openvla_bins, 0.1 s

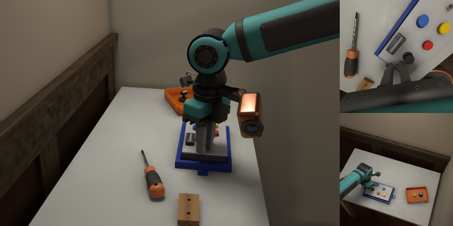R 80 76 841, -2 91 42, 70 -29 66, 17. Camera 470, 3 -91 -42

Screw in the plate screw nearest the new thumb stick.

128 128 128 128 128 127 0
